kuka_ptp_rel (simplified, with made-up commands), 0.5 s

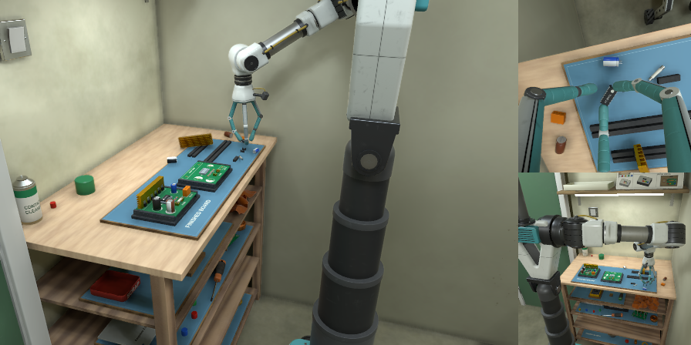R joints 80 78 -113 107 75 -64 -14, 422 -507 47, -5 -5 -100, 67 74 -7, 29, tips 0 -19 199, 20 9 199, -20 10 199. Torso joints 485. Base. Camera 17 828 567, 23 -88 -42, -96 -27 3

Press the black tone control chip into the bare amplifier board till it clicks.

PTP_REL {A1 -0.47, A2 -8.99, A3 2.49, A4 6.13, A5 -0.86, A6 -5.19, A7 34.41}
GRIP(14.8)
